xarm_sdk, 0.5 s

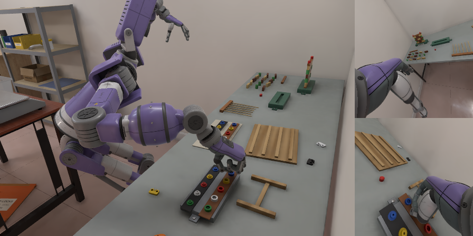R 418 -557 36, 0 0 -100, 97 -25 0, 0, tips 16 40 106, 20 50 108, 7 43 68, -10 40 60. L 391 349 309, 0 0 -100, -100 0 0, 96, tips 15 12 123, 21 -106 124, 4 -106 125, -13 -107 122. Camera 202 -1178 541, 9 90 -43, 99 -13 -6
right.set_servo_cartesian([418.4, -557.3, 36.0, -179.9, -0.1, 75.7])
right.set_gripper_position(0)
right.move_thumb(16.4, 40.3, 106.4)
right.move_index(19.6, 50.5, 107.6)
right.move_middle(6.6, 43.2, 67.6)
right.move_ring(-10.1, 40.3, 59.6)
left.set_servo_cartesian([390.8, 349.1, 309.2, 180.0, 0.0, -90.0])
left.set_gripper_position(850)
left.move_thumb(15.0, 12.0, 123.1)
left.move_index(21.1, -105.7, 124.2)
left.move_middle(4.0, -106.2, 125.3)
left.move_ring(-12.5, -106.9, 121.5)

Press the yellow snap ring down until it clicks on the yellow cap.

right.set_servo_cartesian([399.5, -580.1, 24.5, -179.9, -0.1, 75.6])
right.move_thumb(17.4, 41.5, 105.1)
right.move_index(19.6, 50.2, 106.4)
right.move_middle(6.6, 43.5, 67.4)
right.move_ring(-10.1, 41.4, 59.8)
left.set_servo_cartesian([390.6, 349.3, 309.1, 180.0, 0.0, -90.0])
